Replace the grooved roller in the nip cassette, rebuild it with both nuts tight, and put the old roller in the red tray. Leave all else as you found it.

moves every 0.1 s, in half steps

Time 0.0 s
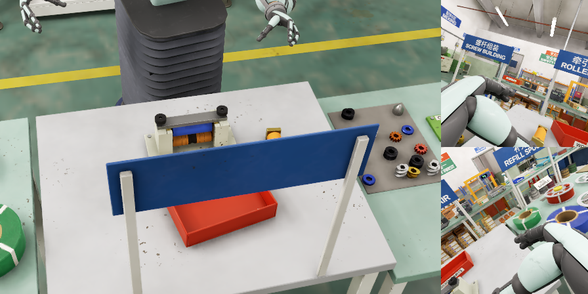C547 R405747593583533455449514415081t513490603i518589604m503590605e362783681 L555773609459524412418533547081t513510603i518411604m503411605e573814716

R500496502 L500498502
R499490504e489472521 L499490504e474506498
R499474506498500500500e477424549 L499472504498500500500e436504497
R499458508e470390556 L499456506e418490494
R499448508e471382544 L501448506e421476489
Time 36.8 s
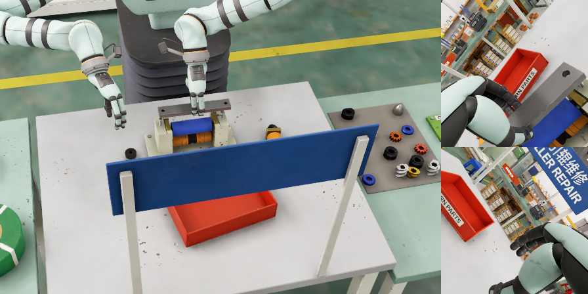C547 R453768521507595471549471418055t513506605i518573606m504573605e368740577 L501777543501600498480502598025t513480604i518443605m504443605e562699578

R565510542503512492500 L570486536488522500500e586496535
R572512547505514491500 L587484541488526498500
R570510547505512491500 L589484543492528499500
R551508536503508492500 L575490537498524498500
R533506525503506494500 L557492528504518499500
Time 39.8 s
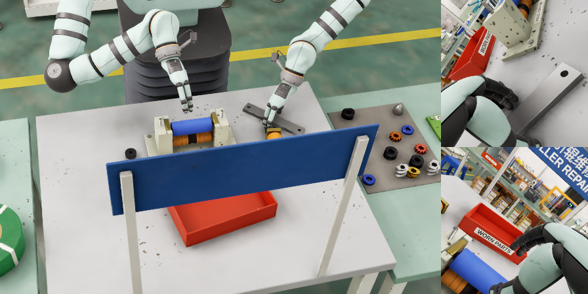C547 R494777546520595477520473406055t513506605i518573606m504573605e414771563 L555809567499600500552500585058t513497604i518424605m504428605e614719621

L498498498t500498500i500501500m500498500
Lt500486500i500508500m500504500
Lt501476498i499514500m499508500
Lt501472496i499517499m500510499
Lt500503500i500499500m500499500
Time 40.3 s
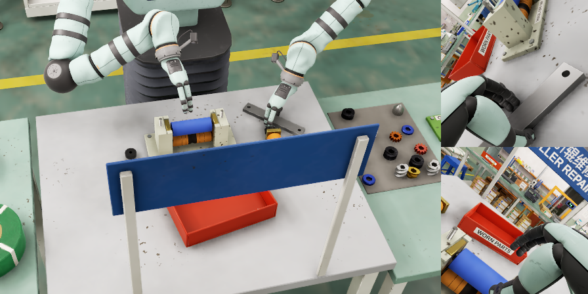C547 R494777546520595477520473406055t513506605i518573606m504573605e414771563 L555809567499600500552500585032t514479603i517435605m504434604e613719621

Lt499514501i501494500m500496501
Lt499519501i501491500
Li501493501
Lt500507500i500499500
R500498500502500500500 L498496502i500499500m500496500
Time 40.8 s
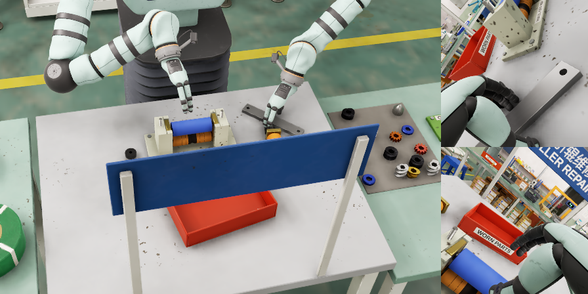C547 R494777546520595477520473406055t513506605i518573606m504573605e414771563 L555809567499600500552500585054t513495604i518427605m504431605e614719621

R505506495505500505500 L498488502t500500501m500495501
R510516489511500510500 L498474500t500499500
R515528482518500517500 L498456498498496500500t500498500m500499500
R519538479523502520500 L497440492494492501500
R514548486521502519500 L496424483490484501500e499464518
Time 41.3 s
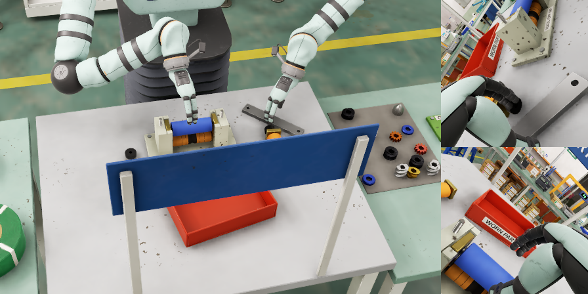C547 R497784542508599490522489403055t513506605i518573606m504573605e419771562 L555801566499600498549502587055t513495604i518427605m504427605e614713624

R505552495518500515500 L495410477486478502500e497464520
R498542500511500510500 L496404471484476502500
R498528502505500505500t500503500i500498500m500497500 L494404469484476502500
R498512502t500505500i500496500m500495500 L493408465484476502500
Rm500495500 L493418463484476502500
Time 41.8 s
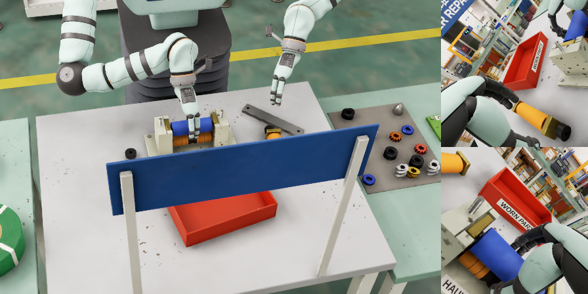C547 R498794542500600500522500402051t513508605i518571606m504571605e421773562 L554776557499599483529516594055t513494604i518427605m504427605e613704629

Rt500504500i500496500m500495500 L491440466486480502500
Rt500504500i500496500m500495500 L490464470490486501500
Rt500504500i500495500m500495500 L493482479492492501500
Rt500504500i500495500m500495500 L494494485494494501500
Rt500504500i500495500m500495500 L492498475494492501500
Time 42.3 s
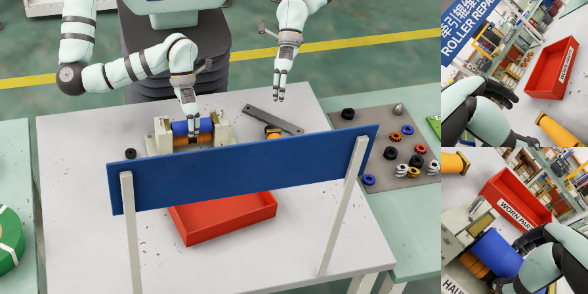C547 R498794542500600500522500402038t513514605i518565606m504563605e421773562 L553767549500597474516525595055t513494604i518427605m504427605e612703625

Rt500504500i500494500m500495500 L489498462492490501500
Rt500504500i500494500m500500499 L489498466494490501500e486502460
Rt500503499i500496499m500498499 L492496475494492499500
Rt501513497i500492498m500495498 L495496489
Rt501522494i499487496m500492498
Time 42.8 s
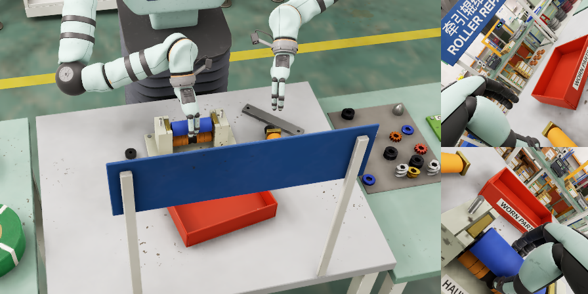C547 R498794542500600500522500402033t513516604i518561605m504561605e421772563 L551767541502595470509530595055t513494604i518427605m504427605e609704616

R500496502t502525493i499485496m500491498
Ri499484495m500490497
Rt502524493
hold
Rm500491498 L496496501
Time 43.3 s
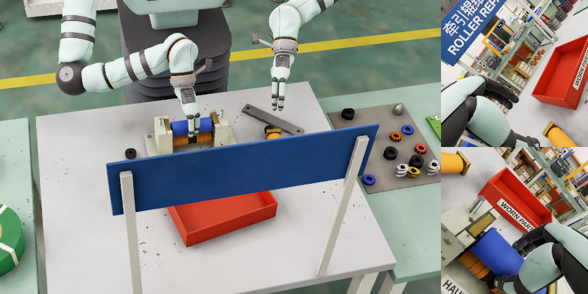C547 R498794542500600500522500402031t513517604i517560605m503560605e421772563 L551767541502595469509530595055t513494604i518427605m504427605e609704616

R498494502
hold
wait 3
R498494502
R498484502
R498474502
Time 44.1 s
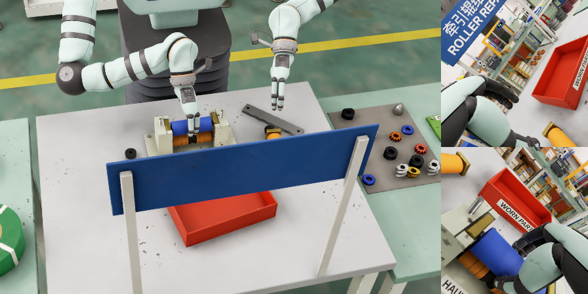C547 R498793542500600500522500403031t513517604i517560605m503560606e421772562 L551767541502595469509530595055t513494604i518427605m504427605e609704616

R498468502
R497462504
R497458504
R498458502
R498468502
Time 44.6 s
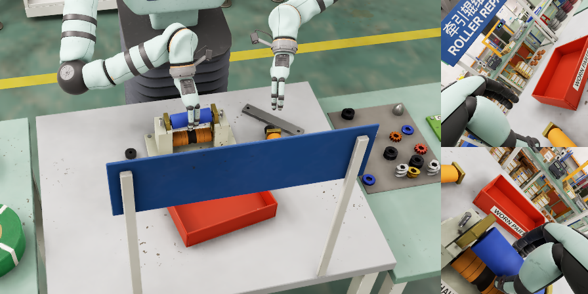C547 R498786542500600500522500403031t513517604i517560605m503560606e423769560 L551767541502595469509530595055t513494604i518427605m504427605e609704616

R498470502
R498468502
R500466502
R499470504e500470484
R497474504e496470483
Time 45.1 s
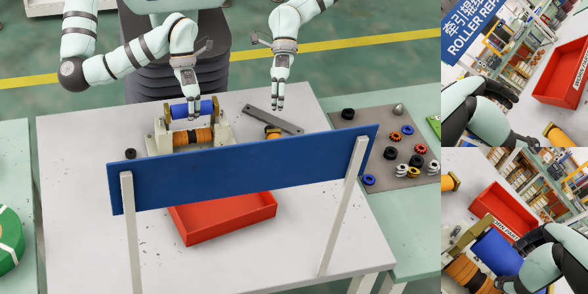C547 R498778542500600500522500403031t513517604i517560605m503560606e424763556 L551767541502595469509530595055t513494604i518427605m504427605e609704616

Re497482490
R498492502
hold
R498496502
R496496501 L495496503
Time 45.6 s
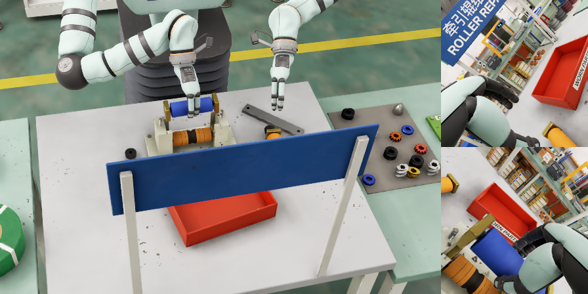C547 R498777542500600500522500402031t513517604i517560605m503560606e424760555 L551767541502595469509530595055t513494604i518427605m504427605e609704616

R490486499498498500500 L487496504500498502500
R479476495494494497500 L473496504499496504500
R456464485491490495500 L449498507501494506500
R435456476489486494500 L428498510501490508500
R427462475486486496500 L415496512501488508500
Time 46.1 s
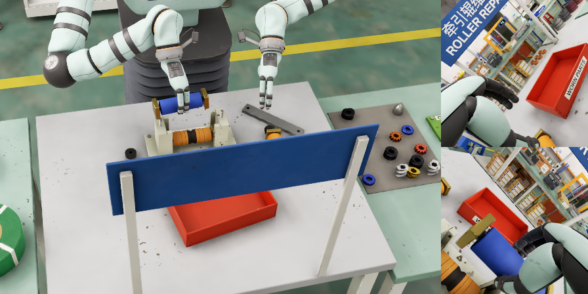C547 R489770538503600494529493405031t513517604i517560605m503560606e413760556 L541767542499595470502530595055t513494604i518427605m504427605e604705608

R433476476486488496500e433522531 L415496512501490508500e448500428
R454486483492492497500 L436496509501492506500
R471492492494494497500 L458498508501494506500
R471496492494494499500 L475498506
R460496486492494499500 L477502505499496504500
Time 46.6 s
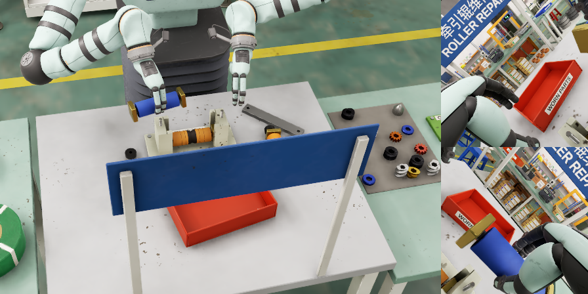C547 R476767533507599486537485408031t513517604i517560605m503560606e399764563 L525767544496596471494529596055t513494604i518427605m504427605e594705595

R435496474488490496500 L463514507499494506500
R414498467487486494500 L446530508501492508500
R408498466485484494500e414516576 L434544509503488508500e436540442
R416498468485484494500 L430556512503486510500e425552443
R441496477488490496500 L436558511501488510500e432560454
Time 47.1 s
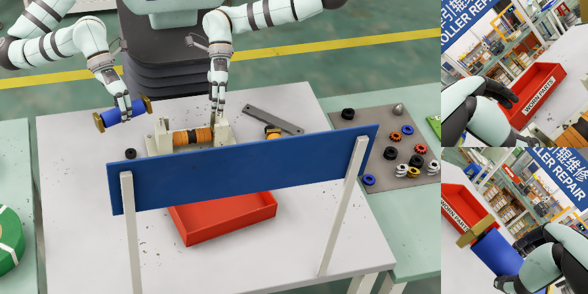C547 R455767524515596476547472417031t513517604i517560605m503560606e378767581 L510778546491595472483527595055t513494604i518427605m504427605e579715582

R468496487494494499500 L446552510501490510500e446568468
R488496496 L464538509501494508500e468564483
R498496502498500500500 L481520507499496504500e485546494
L491508505
hold
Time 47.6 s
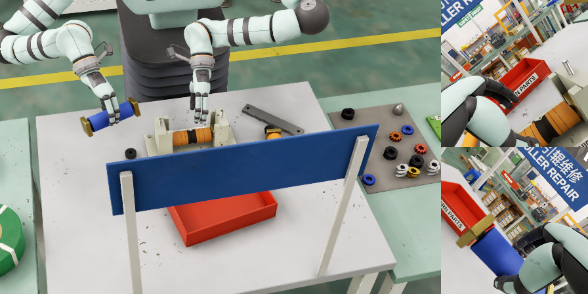C547 R450767522516595473549469419031t513517604i517560605m503560606e375767586 L500787548488595471476525594055t513494604i518427605m504427605e570728577

hold
hold
R504494503
hold
L504496503
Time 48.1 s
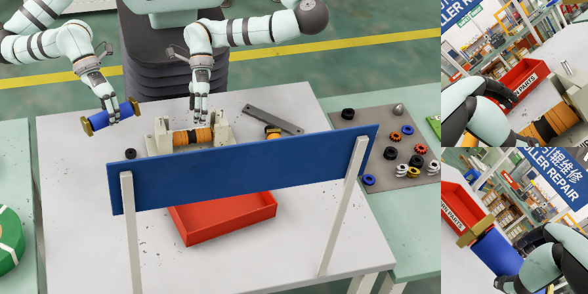C547 R450767522516595473549469419031t513517604i517560605m503560606e375767586 L500787548488595471476525594055t513494604i518427605m504427605e570728577

L506496503
hold
hold
R502496502
hold
L498502498504500499500
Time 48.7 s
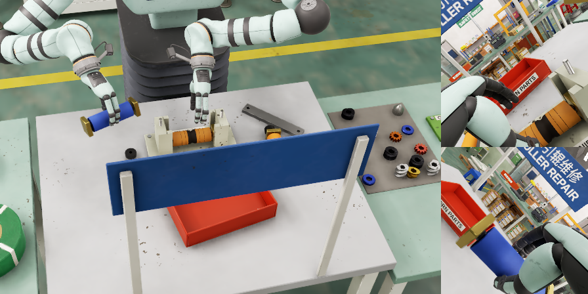C547 R450767522516595473549469419031t513517604i517560605m503560606e375767586 L501787548488595472476525594055t513494604i518427605m504427605e571728577

L495510491510500497500
L492520483519500493500
L490532474526500490500
L489544476528500488500
L494554487526500490500
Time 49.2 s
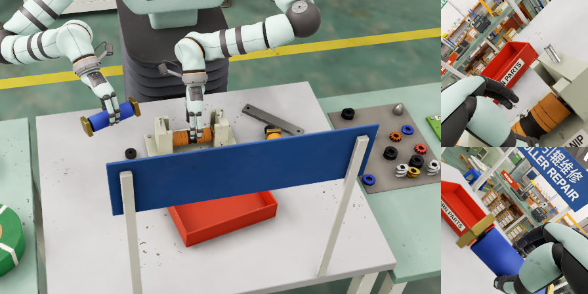C547 R450767522516595473549469419031t513517604i517560605m503560606e375767586 L498797542497600493477506597055t513494604i518427605m504427605e565729575

L499550496519500493500
L502536500510500497500
L502520502504500499500
hold
hold
Lt500496500i500503500m500503500
